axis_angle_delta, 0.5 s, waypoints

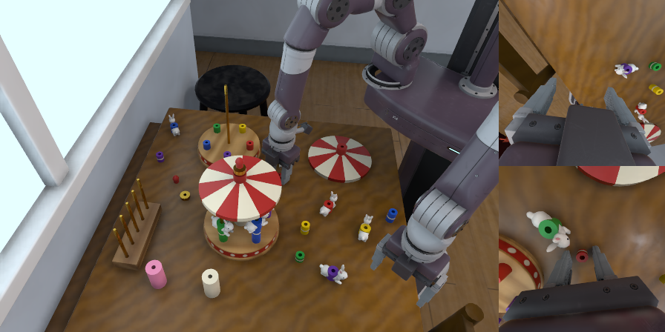R 366 -278 16, 0 0 -100, -7 100 0, 40. L 467 144 126, 0 0 -100, 0 -100 0, 94. Base. Camera 921 199 829, -46 -50 -73, -73 68 0

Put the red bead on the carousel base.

right position: 0.0 -0.7 1.8; rotation: 0.03 0.10 -0.99 1.0; gripper: 0.1
left position: 0.0 0.0 0.0; rotation: -0.38 -0.93 0.00 0.1
base: 0.0 0.0 0.0
